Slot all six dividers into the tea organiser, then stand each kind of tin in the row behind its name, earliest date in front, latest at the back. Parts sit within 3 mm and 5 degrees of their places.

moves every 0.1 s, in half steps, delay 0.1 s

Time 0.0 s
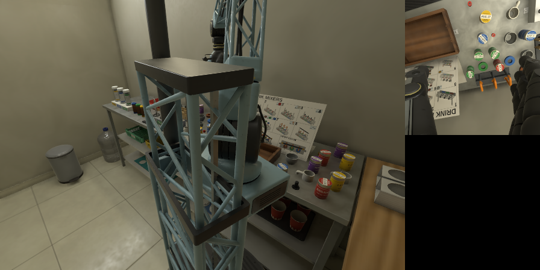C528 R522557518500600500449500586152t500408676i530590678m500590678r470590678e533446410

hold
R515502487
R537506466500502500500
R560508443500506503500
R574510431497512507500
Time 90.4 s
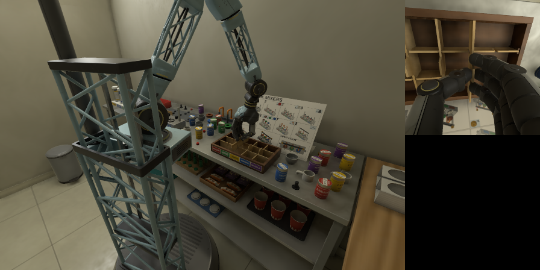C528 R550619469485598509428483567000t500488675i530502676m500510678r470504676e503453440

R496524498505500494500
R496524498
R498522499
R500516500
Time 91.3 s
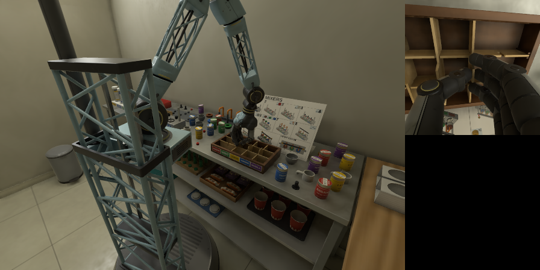C528 R550625469488599512428483567002t500487676i530502676m500512679r470504676e507455440

Rt500499500m500501500
Ri500501500r500501500
Rt500499499i500502500m500501499r500502500
Rt500499499
Rt500497499i500504500m500503499r500504500
Rt500493500i500513502m500507500r500510501
Rt500493501i500518503m500507500r500511502
Rt500495501m500504500r500510502
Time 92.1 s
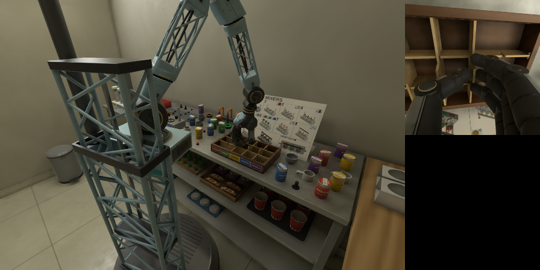C528 R550625469488599512428483567010t500483675i530509676m500517678r470510676e507455440

Ri500511502m500501500r500507502
Ri500507501r500505501
R500496500i500504501r500504501
R498470504i500498500r500504501
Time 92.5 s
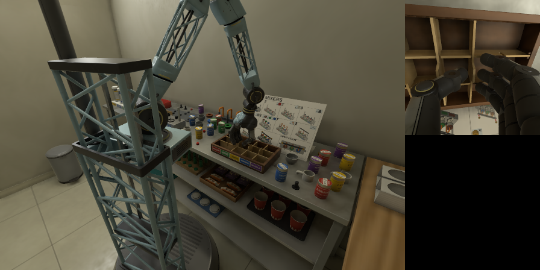C528 R550625469488599512428483567016t500480676i530523678m500519678r470518678e507455440

R493440510i500495500r500501500
R477432536500496500500r500499500
R460444565500492500500
R449466586500484500500
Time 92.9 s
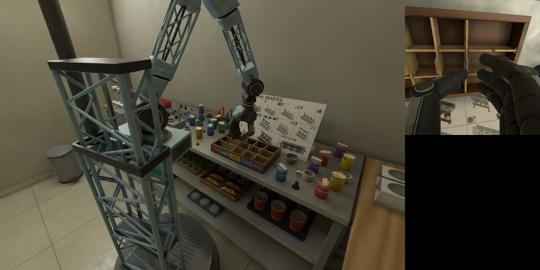C528 R546614474488599512426483566016t500479676i530519678m500519678r470520678e495449440

R441482593502476501500
R440494595501472503500
R442498596499470502500
R441500598500470500500
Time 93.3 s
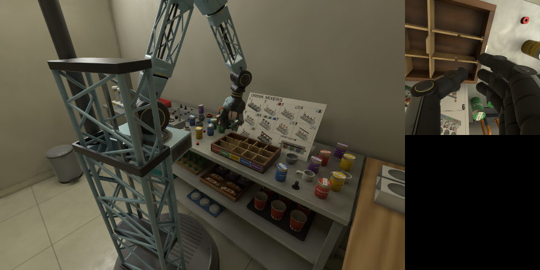C528 R534610494485599509416483552016t500479676i530519678m500519678r470519678e490448447

R440500595502472501500e491508545
R442500596502472501500
R440500595502470501500
R440500595502470501500
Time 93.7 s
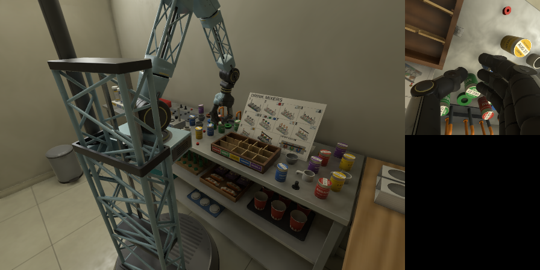C528 R521610515484599506407483532016t500479676i530519678m500519678r470519678e489451457

R438498594502470501500
R437500593500472500500
R433500592502472501500
R432500589502470501500
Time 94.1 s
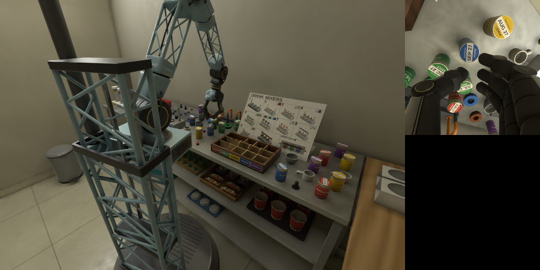C528 R508610535483599502402483511016t500479676i530519678m500519678r470519678e488454467

R432498589502470501500
R430500588500472500500e483524554
R427500586500472500500e481524555
R423500584502470501500e483526554
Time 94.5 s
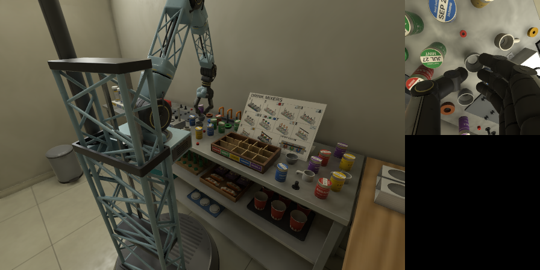C528 R493610554483598498402482489016t500479676i530519678m500519678r470519678e484459479

R424498583502470501500e484526554
R423500580502470501500
R419500580502472501500
R420500578500472500500
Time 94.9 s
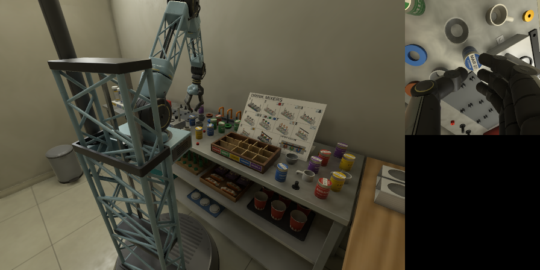C528 R476610572483598494407482467016t500479676i530519678m500519678r470519678e481466491

R418500577500470500500
R414500575502470501500
R414500573502472501500
R413498570502472501500e461540554
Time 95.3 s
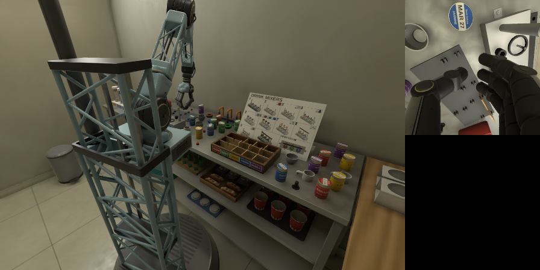C528 R458610588484598490417482448016t500479676i530519678m500519678r470519678e475474503

R413500570500472500500
R412500572500470500500
R414500573502470501500
R413500570502472501500
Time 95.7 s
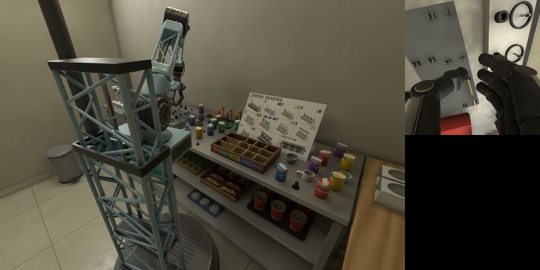C528 R439610603487598486430481431016t500479676i530519678m500519678r470519678e466485516

R414500568503474499500
R417502566503478499500
R427504559502486501500
R450514542500494500500
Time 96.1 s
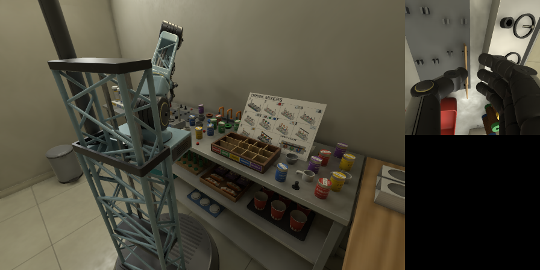C528 R421610618490598485444482420016t500479676i530519678m500519678r470519678e456499526

R470522523
R486516511502500501500
hold
hold
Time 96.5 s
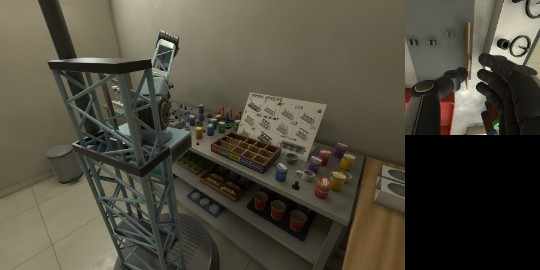C528 R415614623490598484445481419016t500479676i530519678m500519678r470519678e453504530

hold
R501520498
R501540498
R501548498500498500500
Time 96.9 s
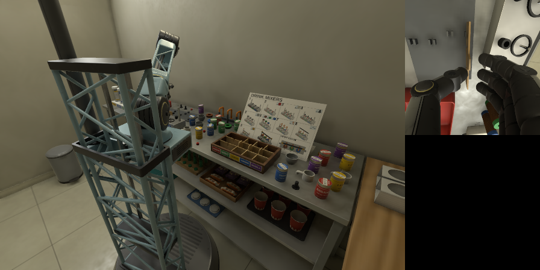C528 R415616622490598485445482419016t500479676i530519678m500519678r470519678e453505530

R500538500
R500528500
R502522501
R501512498
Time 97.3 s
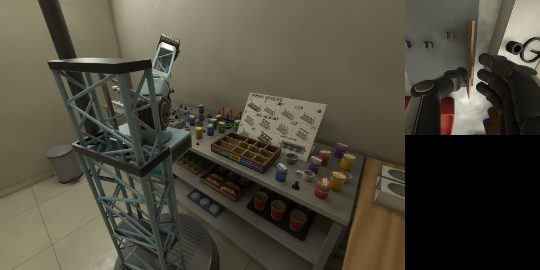C528 R415624623490598485445482418016t500479676i530519678m500519678r470519678e453509532

hold
hold
hold
Rt500501500i500498500m500498500r500498500
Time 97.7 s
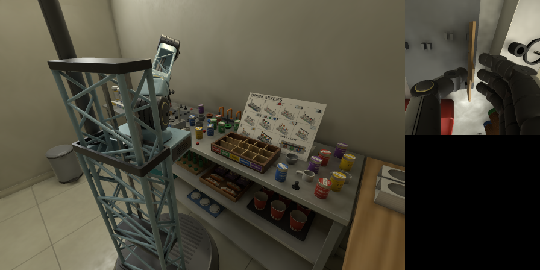C528 R415625622490598485445482418016t500479676i530519678m500519678r470519678e453509532

R500500500t500505500i500494500m500495500r500495500
Rm500495500r500494500
Rt500505500i500494500m500495500r500494500
Rt500505500i500494500m500495500r500494500
Rt500505500i500494500m500495500r500494500
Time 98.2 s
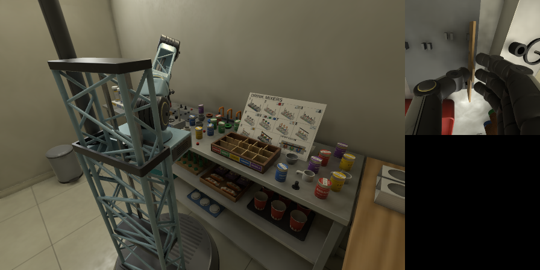C528 R415625622490598485445482418006t500484676i530512678m500513678r470513678e453509532

Rt500505500m500495500r500495500
Rt500501499i500499499m500498499r500499499
Rt500505498i500498499m500496498r500498499
Rt500509496i500496498m500494497r500497498
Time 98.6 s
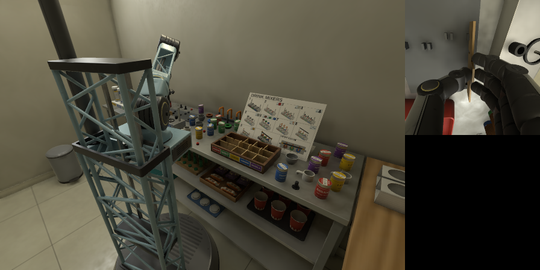C528 R415625622490598485445482418001t500487676i530508678m500511679r470508678e453509532

Rt500510495i500495498m500493497r500496498
Rt500510496i500495498m500492497r500495498
Rm500491496r500497499
Rt500508497
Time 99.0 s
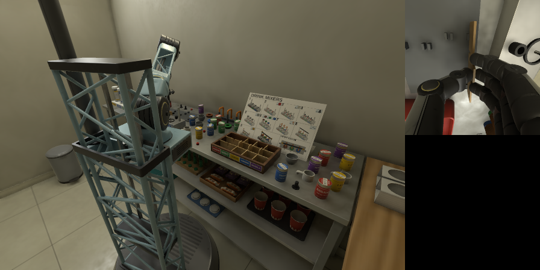C528 R415625622490598485445482418000t500490675i530503676m500512679r470503676e453509532

Rm500489496
R500494500
R500474500
R501446498
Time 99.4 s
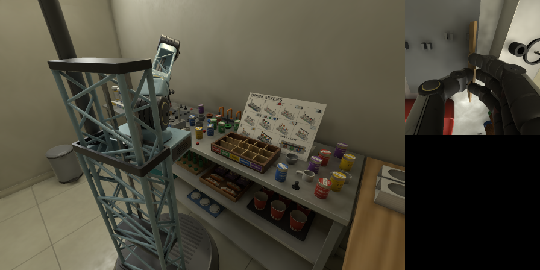C528 R415624623490598485446482418000t500490675i530502676m500512679r470503676e453508532

R509420491
R522406482500502500500
R545414465500508500500e521426455
R563434447500514500500
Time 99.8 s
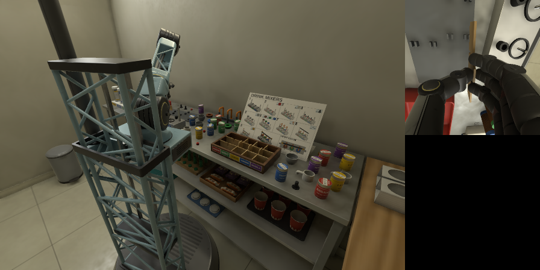C528 R419607620490598486444482419000t500490675i530502676m500512679r470503676e456495524

R579462437498522499500
R586482432497528501500
R588494428497530501500
R588496428497530501500
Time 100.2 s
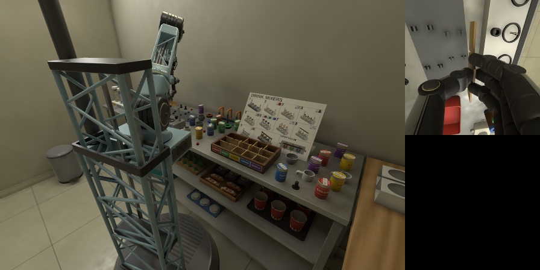C528 R435600606487598487431482430000t500490675i530502676m500512679r470503676e466480511

R588498428498532499500
R590500429498532499500
R586500427497530501500
R585500426497530501500
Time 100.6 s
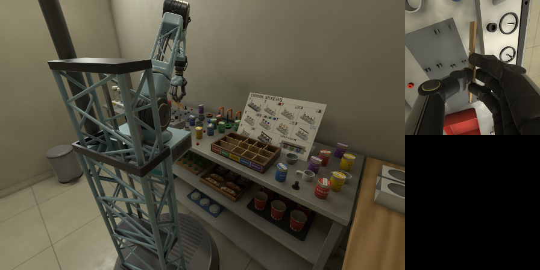C528 R454600591485598490417482448000t500490675i530502676m500512679r470503676e474469498

R584500424498530499500e518460442
R583498421498530499500e516462443
R581498420497530501500e516464443
R581500420497532501500
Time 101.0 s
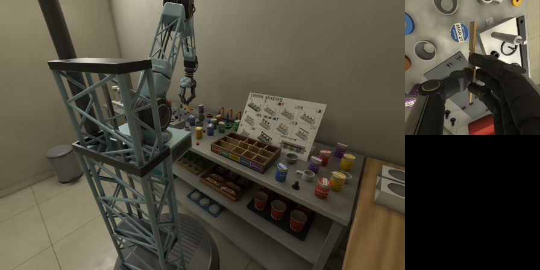C528 R472600574482598493407481468000t500490675i530502676m500512679r470503676e478461485

R576500417498532499500t500507497m500488495r500499500
R575500415498530499500
R571500413497530501500
R571500413497530501500
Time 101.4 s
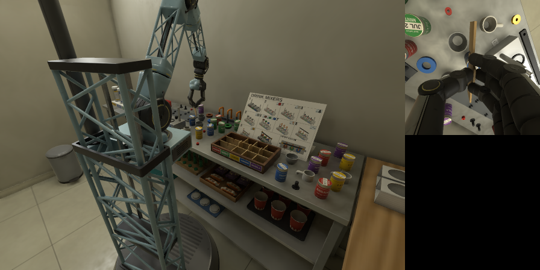C528 R489600557481598497402481491000t500490675i530502676m500512679r470502676e481455473

R569500409498530499500
R567500408498530499500
R563500407499532502500
R562500406499532502500
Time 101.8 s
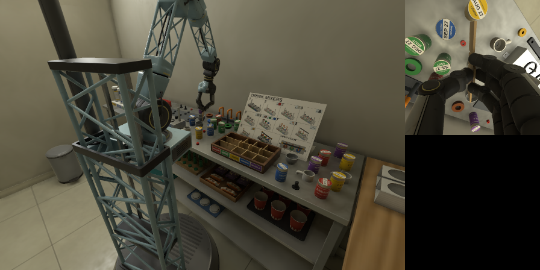C528 R503600537480598501403480514000t500490675i530502676m500512679r470502676e482450461

R558498404498530499500
R558500404498530499500
R558500404497530501500
R557500401497530501500
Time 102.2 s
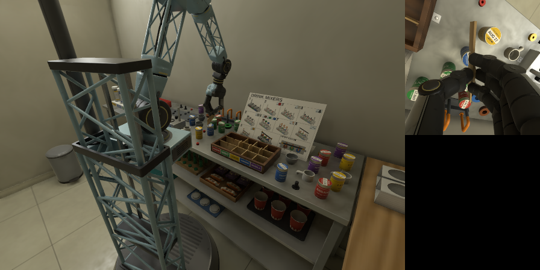C528 R516600517480598505409480536000t500490675i530502676m500512679r470502676e482446450

R556500403498530499500
R556500403498532499500
R556506403497530501500
R555512405499526502500
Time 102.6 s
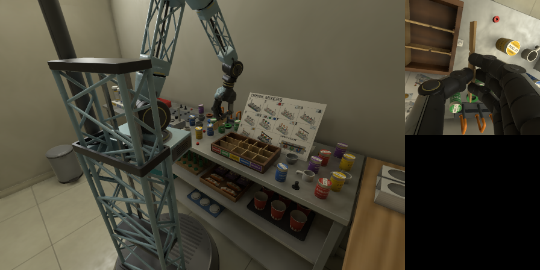C528 R528600496482598509420480556000t500490675i530502676m500512679r470502676e482444441

R549528417500520500500
R539542432498512499500
R524550461
R510548485t500506498m500487495
